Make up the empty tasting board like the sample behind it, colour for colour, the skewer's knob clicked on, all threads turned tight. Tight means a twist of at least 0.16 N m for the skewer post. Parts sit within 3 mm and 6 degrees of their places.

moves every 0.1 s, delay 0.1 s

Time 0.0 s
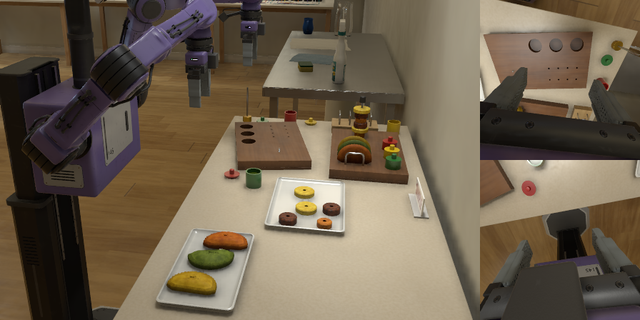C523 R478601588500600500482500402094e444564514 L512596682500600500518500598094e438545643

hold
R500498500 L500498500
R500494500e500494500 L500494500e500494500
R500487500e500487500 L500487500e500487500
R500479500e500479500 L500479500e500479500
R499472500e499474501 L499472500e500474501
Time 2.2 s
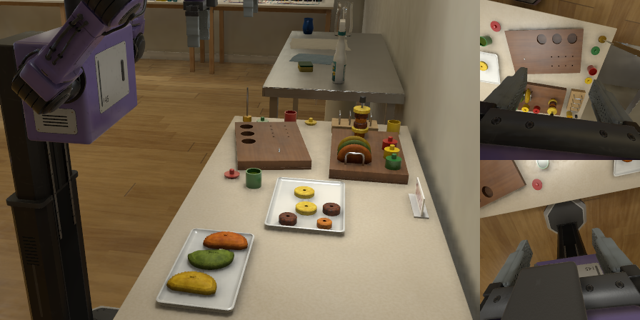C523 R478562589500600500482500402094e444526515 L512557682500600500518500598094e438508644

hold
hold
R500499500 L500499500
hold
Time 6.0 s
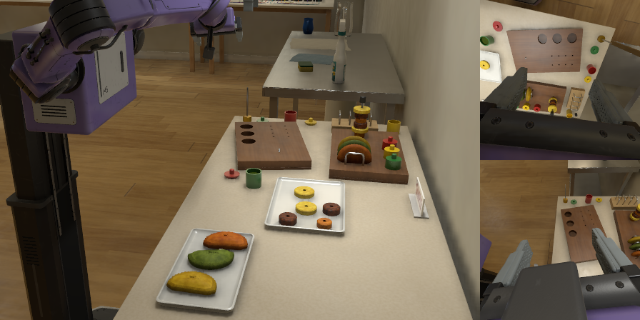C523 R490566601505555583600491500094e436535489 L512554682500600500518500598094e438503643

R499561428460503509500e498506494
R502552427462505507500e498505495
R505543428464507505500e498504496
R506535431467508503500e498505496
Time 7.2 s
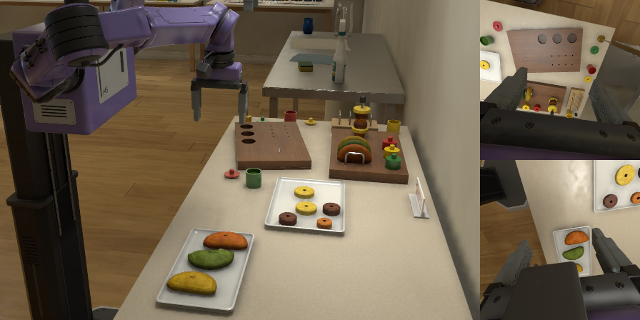C523 R492600546500600503599501483094e434540484 L512554682500600500518500598094e438503643

hold
hold
L500506506500497500500
L499515514500494500500
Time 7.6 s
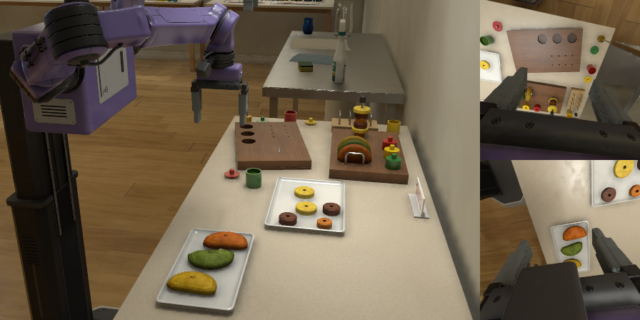C523 R493600544500600500599500483094e434540484 L512554682500600500518500598094e438503643

L499531527500488500500
L499544538500484500460
L499554547500480500460e525507511
L499560550500479500460e530510515
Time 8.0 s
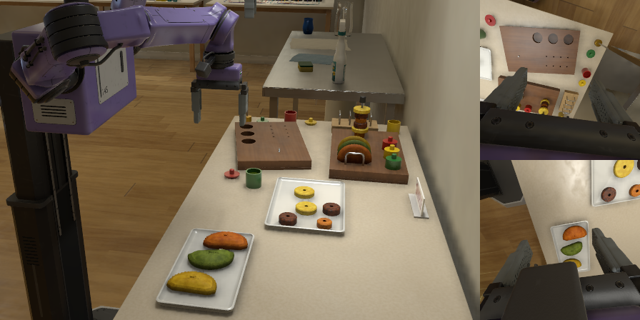C523 R492600544500600500599500483094e434540484 L512562689500600500507500600094e441504645

L499564551501478500468e533512518
L498565550501478500500e535515522
L498566549501478500500e536517525
L498566549501479499500e537520529
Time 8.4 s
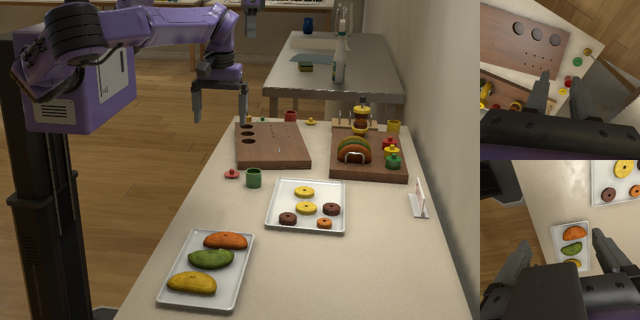C523 R493600544500600500599500483094e434540484 L512582705500600499483501599032e451507651

L498567548501479499500e536524532
L499568547501480499500e535528535
L499567545501480500500e534531536
L499564542501482500500e531533536
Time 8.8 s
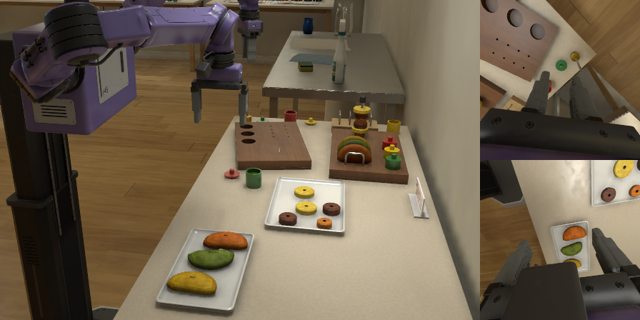C523 R492600544500600500599500483094e434540484 L512603720500600499461501592032e463514661

L499552534501485500500e524529530
L499539525501489499500e516523523
L500522514e509514513
L499510506500497499500
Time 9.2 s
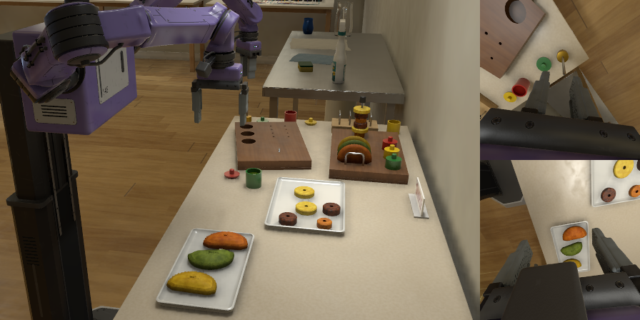C523 R493600544500600500599500483094e434540484 L512621732499600500445500584032e471524671

hold
hold
hold
hold
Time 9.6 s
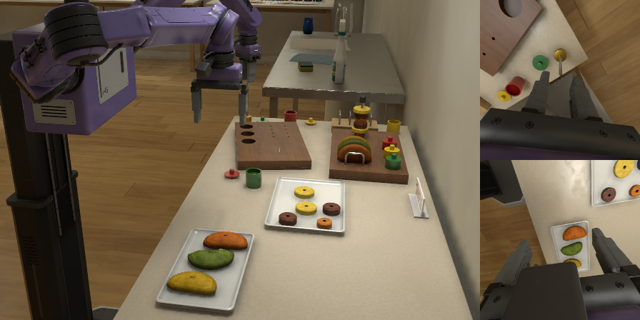C523 R492600544500600500599500483094e434540484 L511624734500600500443500582032e472526673

L500505500
L500510500
L500520500
L500528500
